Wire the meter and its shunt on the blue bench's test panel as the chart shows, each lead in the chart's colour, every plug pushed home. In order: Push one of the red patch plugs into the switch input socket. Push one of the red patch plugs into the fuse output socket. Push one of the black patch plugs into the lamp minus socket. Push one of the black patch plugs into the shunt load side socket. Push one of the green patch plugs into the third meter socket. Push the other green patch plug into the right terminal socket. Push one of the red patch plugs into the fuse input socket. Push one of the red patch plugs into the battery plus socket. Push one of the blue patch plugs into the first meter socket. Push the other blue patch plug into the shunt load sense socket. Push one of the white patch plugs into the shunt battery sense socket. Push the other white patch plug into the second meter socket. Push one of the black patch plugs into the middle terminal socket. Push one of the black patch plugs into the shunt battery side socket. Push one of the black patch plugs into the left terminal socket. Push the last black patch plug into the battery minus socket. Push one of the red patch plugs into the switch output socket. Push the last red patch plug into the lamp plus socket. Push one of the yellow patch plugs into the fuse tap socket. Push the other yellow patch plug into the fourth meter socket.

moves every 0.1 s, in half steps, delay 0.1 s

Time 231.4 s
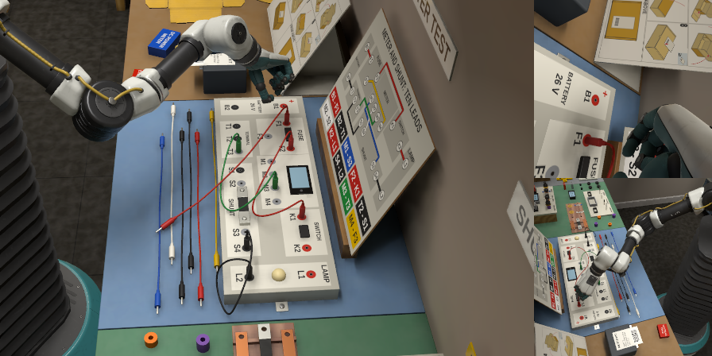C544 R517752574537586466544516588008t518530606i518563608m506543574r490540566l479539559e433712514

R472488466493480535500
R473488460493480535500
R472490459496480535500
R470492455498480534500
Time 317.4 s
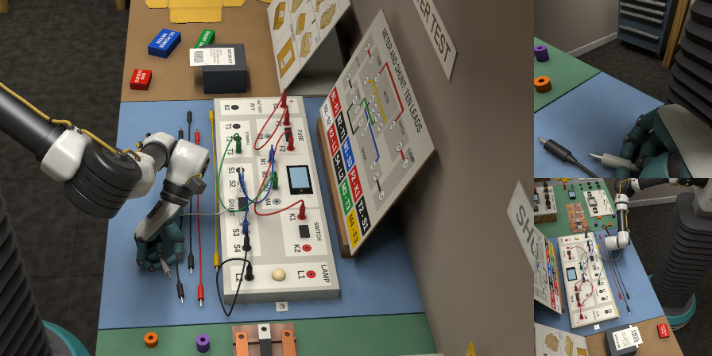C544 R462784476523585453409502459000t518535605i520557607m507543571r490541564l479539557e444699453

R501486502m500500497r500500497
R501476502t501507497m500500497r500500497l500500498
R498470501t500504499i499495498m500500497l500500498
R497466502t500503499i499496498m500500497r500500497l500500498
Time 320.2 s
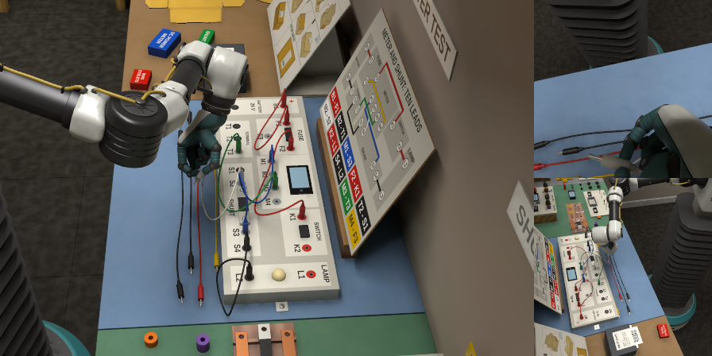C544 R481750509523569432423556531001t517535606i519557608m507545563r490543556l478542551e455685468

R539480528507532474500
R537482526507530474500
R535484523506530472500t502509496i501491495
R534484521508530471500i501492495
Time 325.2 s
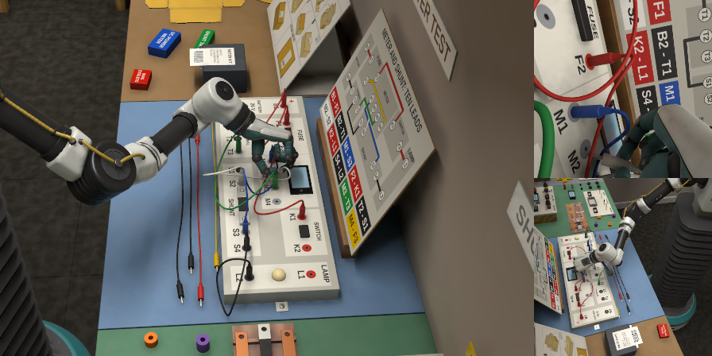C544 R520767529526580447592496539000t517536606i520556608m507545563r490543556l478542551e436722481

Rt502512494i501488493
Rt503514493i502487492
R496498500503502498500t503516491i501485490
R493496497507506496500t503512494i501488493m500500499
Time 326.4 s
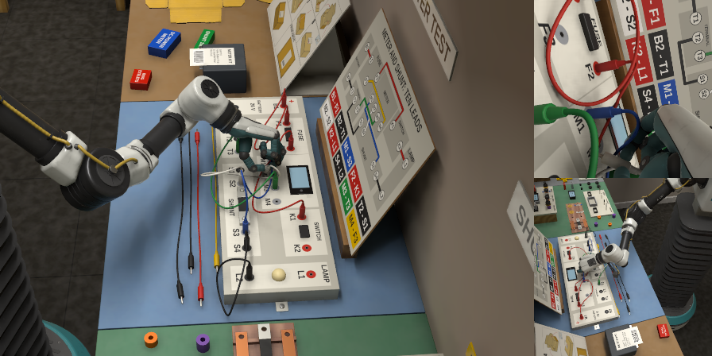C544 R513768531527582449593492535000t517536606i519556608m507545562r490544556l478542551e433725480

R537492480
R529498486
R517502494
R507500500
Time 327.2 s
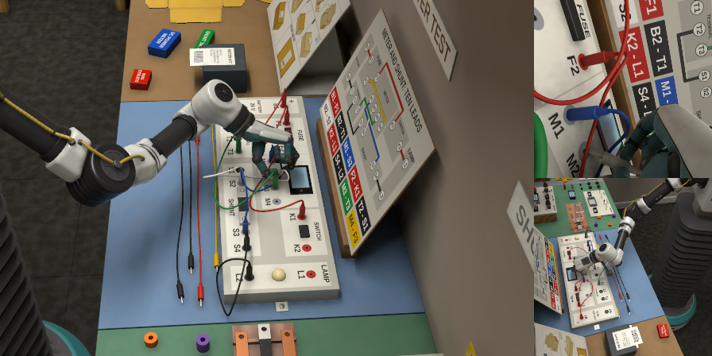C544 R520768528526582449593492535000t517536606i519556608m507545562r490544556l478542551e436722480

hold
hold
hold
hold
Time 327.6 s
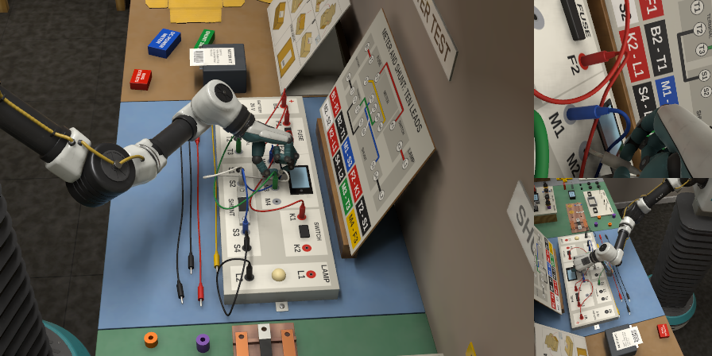C544 R520768528527582449593492535000t517536606i519556608m507545562r490544556l478542551e436722480

R496496505490494504500
R495496508482490504500
R495498508483492503500
R496502505t501510496i502491495m500500501
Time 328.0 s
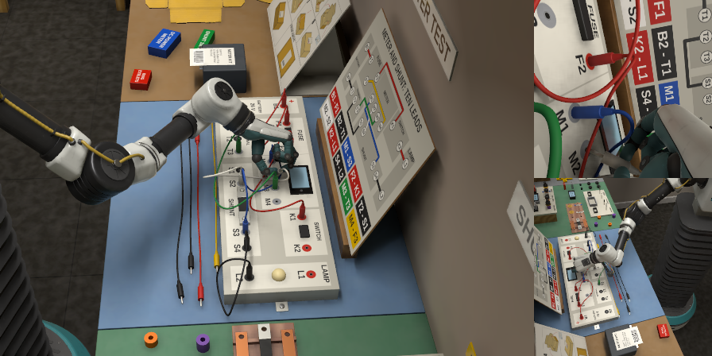C544 R520767529527578444592496540000t517536606i519556608m507545562r490544556l478542551e435723482

R495502503t501511495i502489494
R494504506t502513493i502487492
R494500506499500498500t502512494i502488493
R494496509t502508496i502491495m500500499
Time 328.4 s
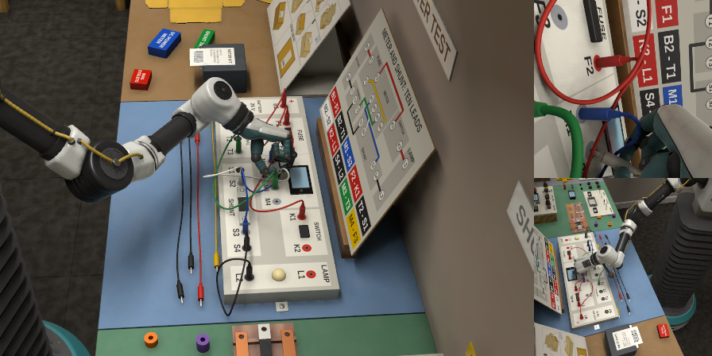C544 R520768530527577443592497540000t517536606i520556608m507545563r490544556l478542551e434724484

R490494511498500497500t502509495
R490492514497500495500t502511494i500489493
R489494516497500495500t502513493i501487492
R488496519497498495500t502515491i501485490m500500501
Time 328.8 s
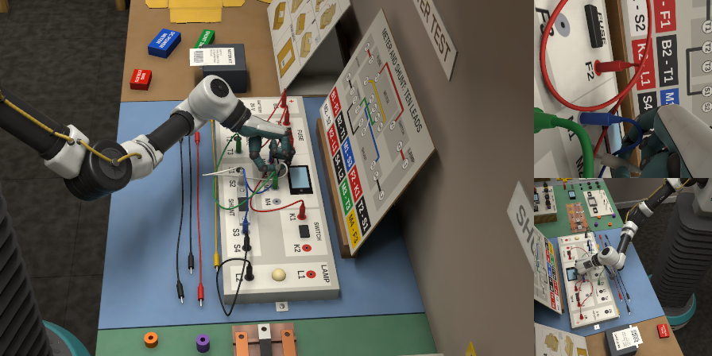C544 R519767531529576441592496540000t517536606i520557608m507545562r490544556l478542551e433725486

R490498518497498495500t503517490i503484489
R492500517497498495500t503518489i504482488
R492500514
R495500510499498498500
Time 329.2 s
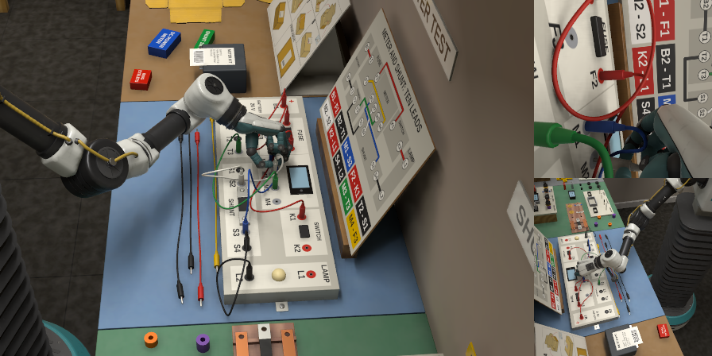C544 R518767534532573440591494541000t516536606i518557609m507545563r490544556l478542551e431727489

Rt504519489
hold
R495500503502500499500
hold
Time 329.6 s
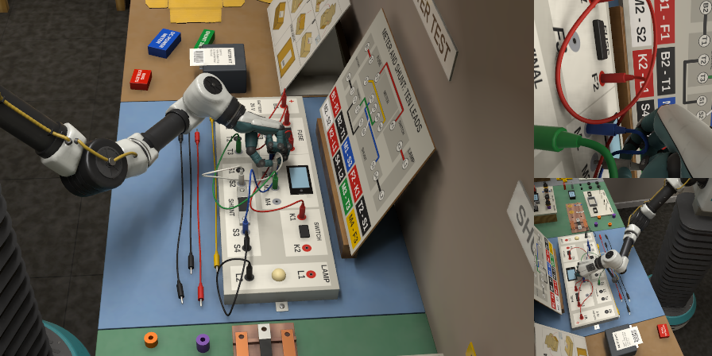C544 R518767535533573440591493542000t515536606i518557609m507545563r490544555l478542551e430728490

hold
hold
R495504503499500494500t506525482i506475480r500499500
R492506503499500487500t507528479i507473477
R490508504500500486500
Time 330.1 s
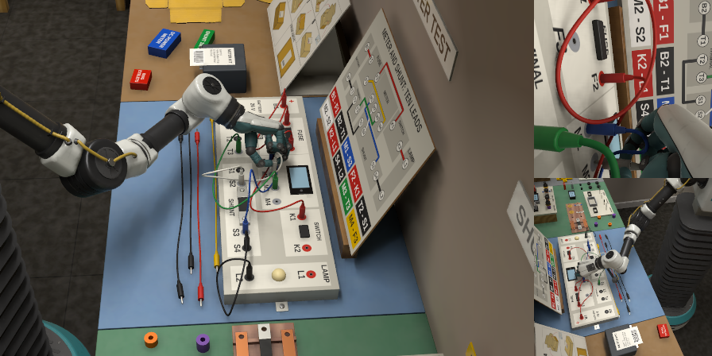C544 R517767535534572440591492542000t515536606i518557609m507545563r490544556l478542551e430728490

R492510503503502489500t507528478
R495516503504504491500i507472476
R498516504505510490500t507528478
R496518505505520492500
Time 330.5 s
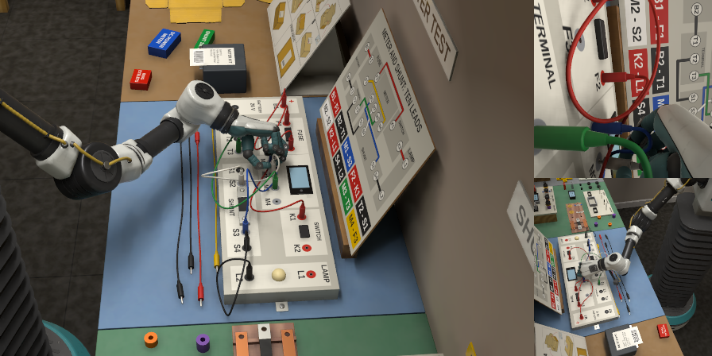C544 R517769535540569439590484540000t515537606i518557609m507545563r490543556l478542551e427730490

R498522504504530495500
R500524504501534497500
R500526504500536500500
R500524504500534500500
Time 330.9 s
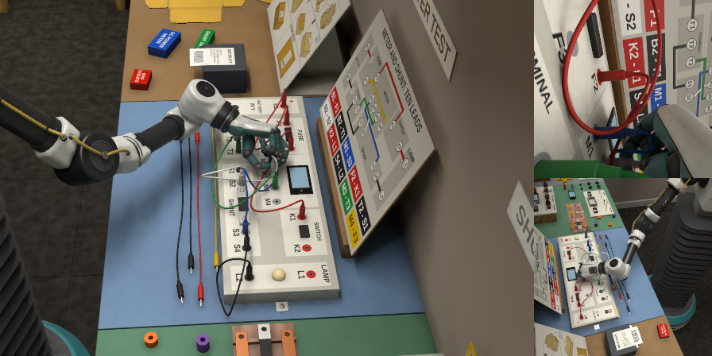C544 R516770535532569435595478524000t514538605i518558609m507545563r490543556l478542551e426730501

R498520504501530502500
R497520502501520502500
hold
hold
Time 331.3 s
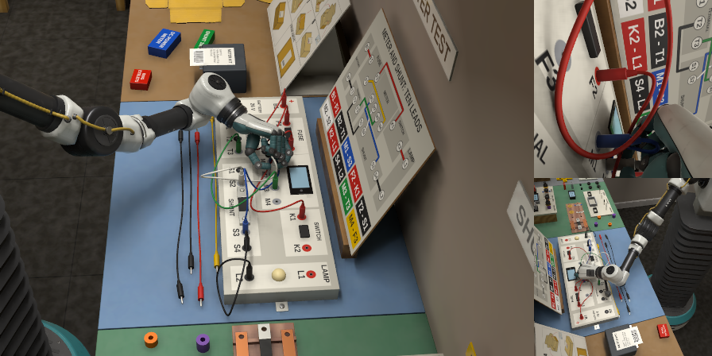C544 R516771535519569430597478505000t512538605i518559609m507545563r490543556l478542551e427725514

hold
R497508499t510524482i507473478m500499501r500500501l501499501
R498500501t508513493i504484489m500499505r500499504
R498496504t506498499i501499496m500500507r500498508l501497505
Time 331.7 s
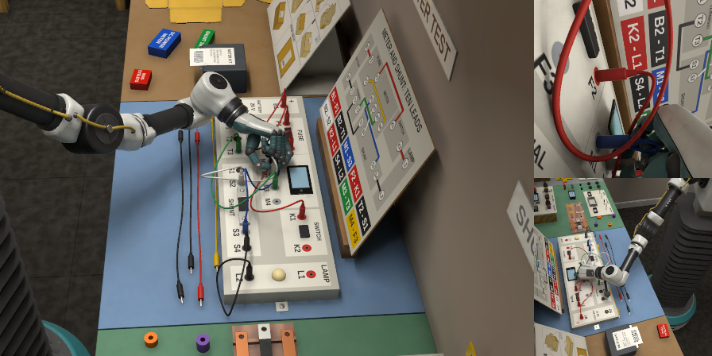C544 R516771535519569430598478505000t512538605i518558609m507545563r490543556l478542551e427725514

R497492511t506493501i500505498m500499509r500499506l501498508
R495482522t506492501i500507499r500499504
R494464528i499506500r500500504
R494446528t500498500i499502500m499500502
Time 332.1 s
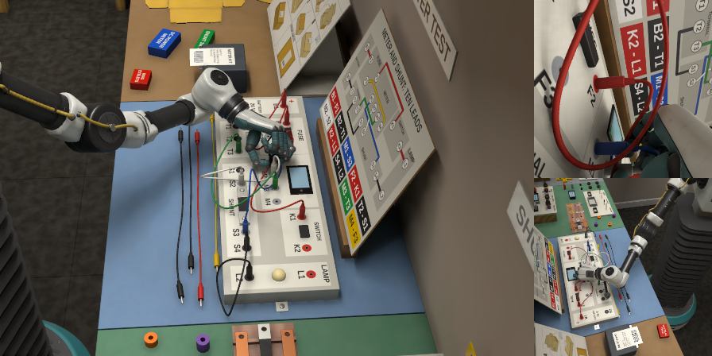C544 R516769538518569430598479505007t518531606i518563607m507544573r490541563l479539559e427725515

R495432526502500499500r500500502
R488430522515498498500i500499501
R478438518529496498500m500500501
R465448515538494500500i500499500m501500500
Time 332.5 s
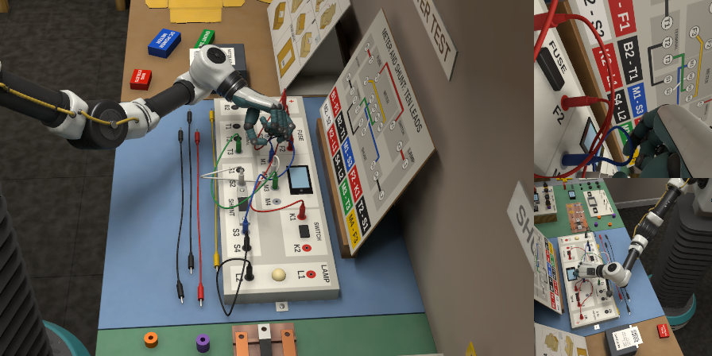C544 R515758543519573434597478504009t518530606i518565608m506543574r490541566l479539559e428723515

R453456515540492501500
R441468518540490501500i500498499
R431478522540490501500i500499500
R420486526540490501500m499500500
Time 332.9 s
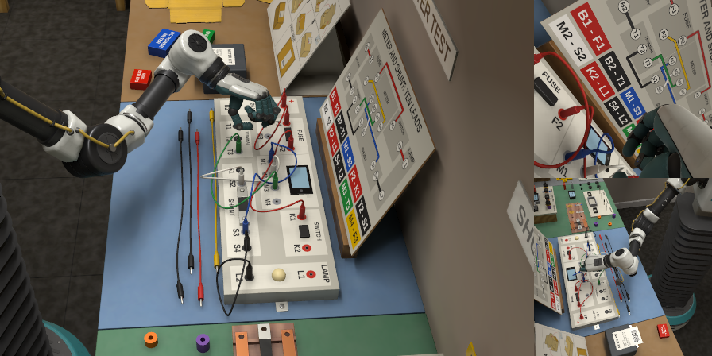C544 R506751548522588458597477504008t518530606i518563608m507543574r490541566l479539559e429727501

R411494532540490501500
R405500533540490501500
R402504532540490501500
R405510529542490502500
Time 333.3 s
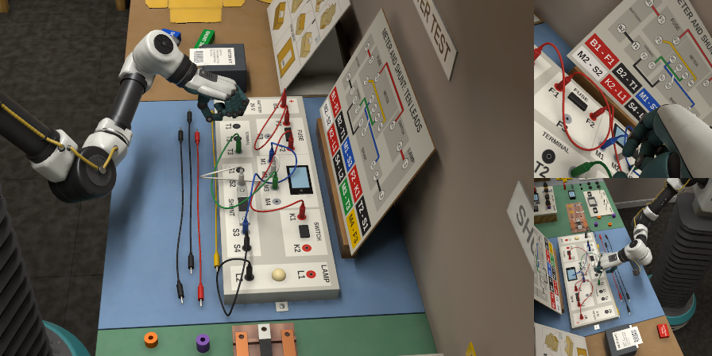C544 R488751554524596485597476504008t518530606i518563608m506543574r490541566l479539559e425732490

R410518525543488504500
R420526524541488505500
R429538523540488508500
R439554524540490511500
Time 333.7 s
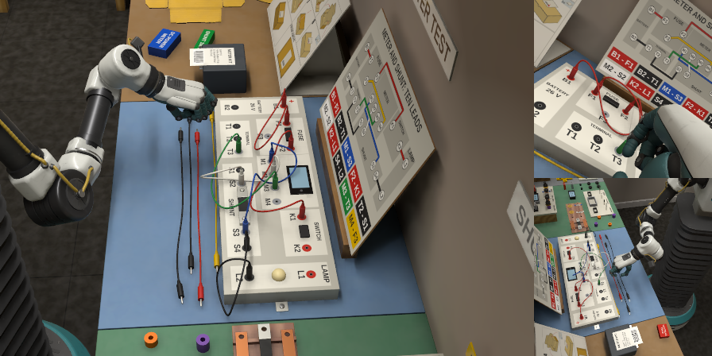C544 R472756561522597514597477505008t518530606i518563608m506543574r490541566l479539559e415738480

R451564523538490512500
R463572523535490511500
R469572519531492512500
R478560514522494510500
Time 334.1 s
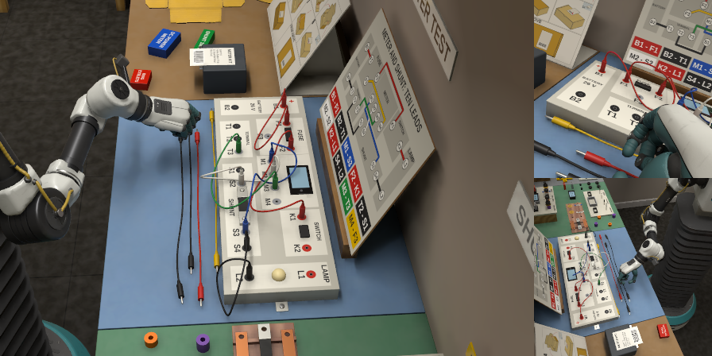C544 R462768566513591539598483507008t518530606i518563608m506543574r490541566l479539559e406740471

R485540510516496507500
R490520506509496504500
hold
hold
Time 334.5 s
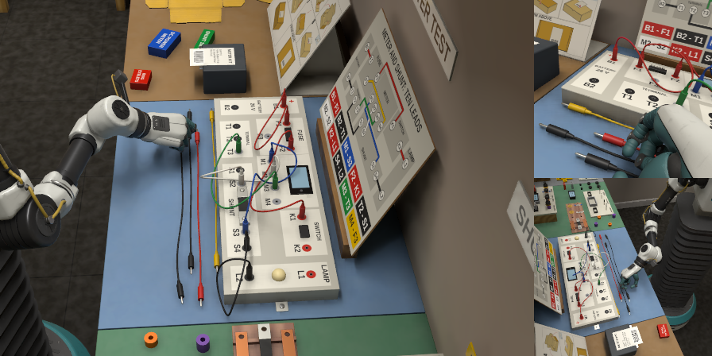C544 R459776568508587548599487508008t518530606i518563608m506543574r490541566l479539559e402741467

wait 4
R499498503
hold
hold
hold
R505514520
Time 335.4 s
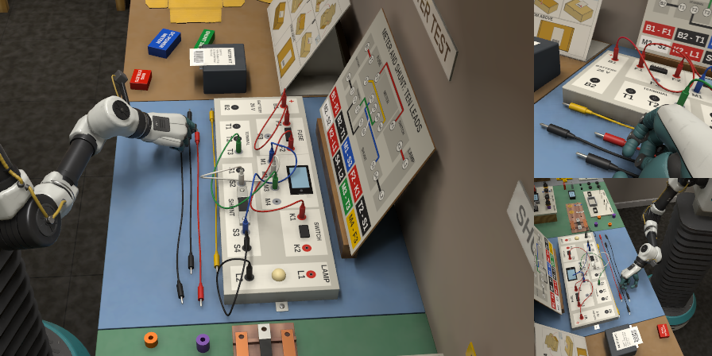C544 R460776568508587548599487508008t518530606i518563608m506543574r490541566l479539559e403741467

R512530538500496500500
R512536538
R505530523501498502500
R488522507506500513500
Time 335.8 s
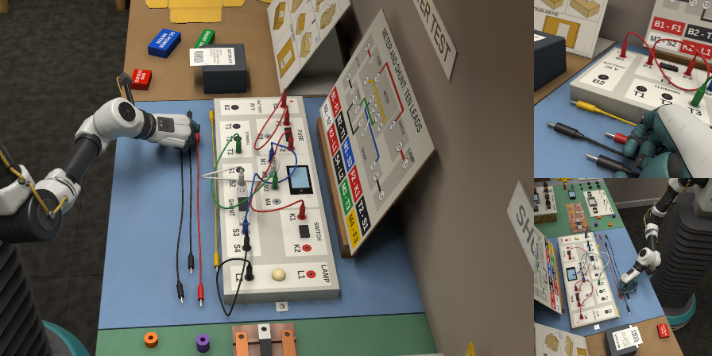C544 R461781573507587548599487510008t518530606i518563608m506543574r490541566l479539559e402742473

R477514500511500521500
R479506497509500518500
hold
R494502499501500502500t499498502
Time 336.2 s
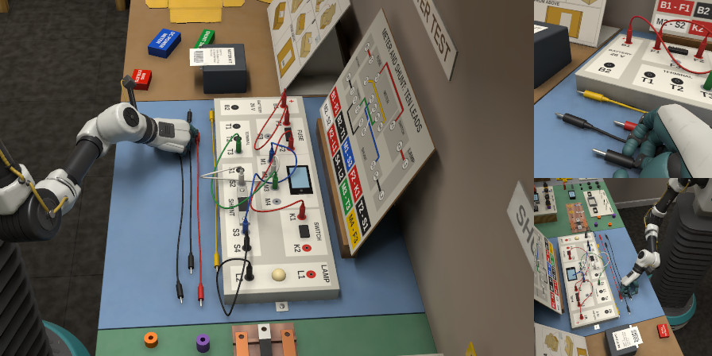C544 R459784574498585553599496509007t518532605i518563608m506543574r490541566l479539559e402742473

hold
hold
Rt499497502l500499500
Rt498497502
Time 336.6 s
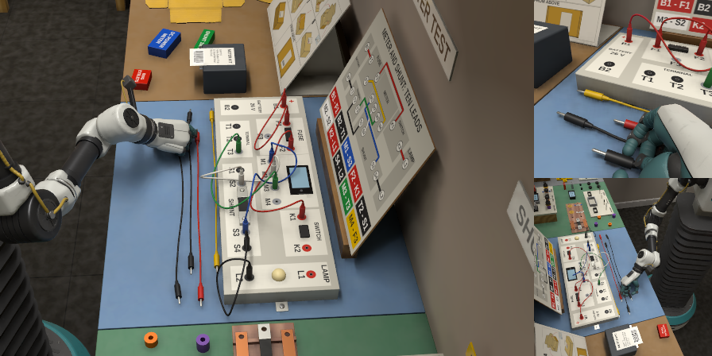C544 R458784574497585553599497510006t518532606i518564608m506543574r490541566l479539559e402742472

hold
Rt499503501i501495500
hold
Rt499503500i500495500
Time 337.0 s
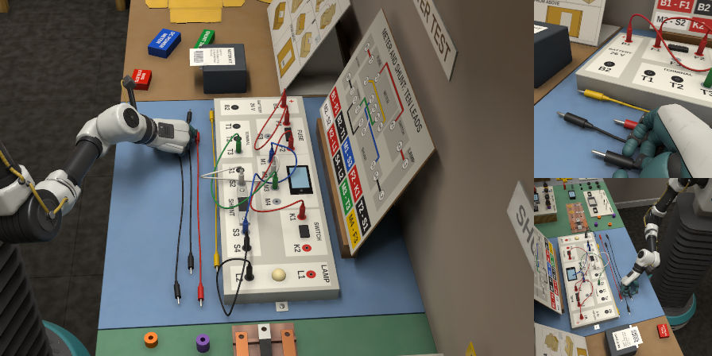C544 R458784574497585553599497510006t518532606i518563608m506543574r490541566l479539560e402742472

Rt499503500i500495500
Ri500499500
Rt499499500i500498499
Rt500503498i501494497m500500498r500500499l500501499
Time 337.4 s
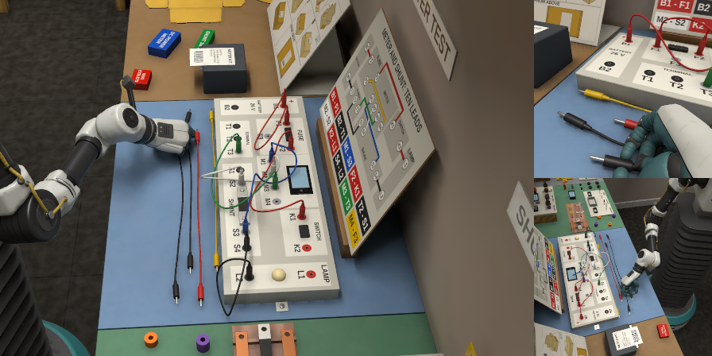C544 R458783574497585553599497510001t518535607i518559609m506543574r490541566l479539560e402742472

Rt500507496i502491495m500500497r500500497l501500497
Rt500509496i502490495m500500497
Rm500500497r500500497l501500497
R498498501m500500497r500500497
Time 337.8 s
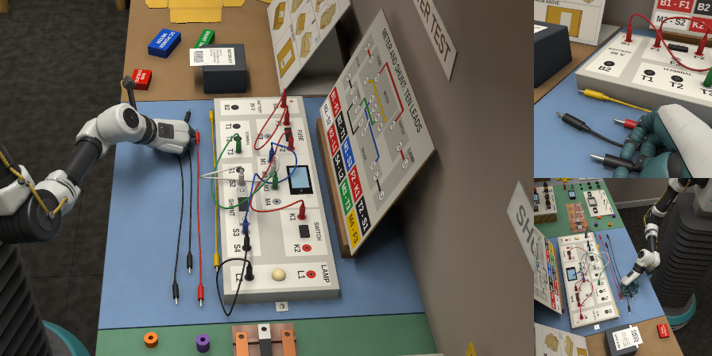C544 R458784574497585553600497510000t518535606i519557607m506543571r490541564l479539557e402742472

R498492501i501491496m500500497l500500497
R498484501t500509496m500500497r500500497l500500498
R498474501t500507497i501493497m500500497l500500498
R498468501t500504498i501496498m500500497r500501497l500501498
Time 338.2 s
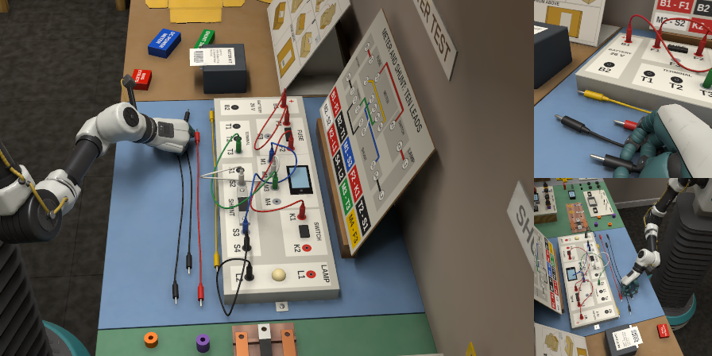C544 R458783574497585553600497509000t518535606i519556608m506543568r490540560l479539554e402742472

R498468501m500500497
R498474501m500501498l500501499
R498484501r499501499l500501499
hold
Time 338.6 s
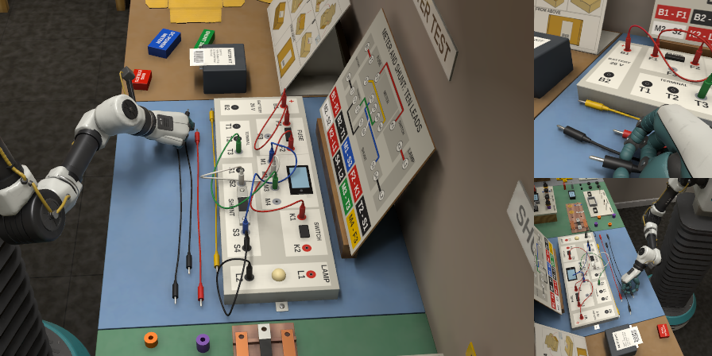C544 R458777574497585553600497509001t518534606i519556608m506544564r490541558l479540552e404741471

hold
R506478499492498495500
R515456498485498491500t500507497i501493497l500501500
R526432496475498487500t501509496i502492496r500501499
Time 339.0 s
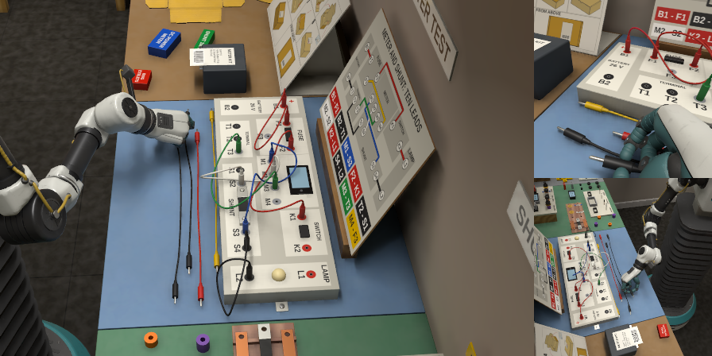C544 R459776573498586552599497510001t518534606i519556608m506544564r490542557l478541552e405741471

R534420491467498485500m500501499
R542412488463498483500t501510495i501490495
R546418488462498484500t501509495i500491495l500500499
R553430486460498485500
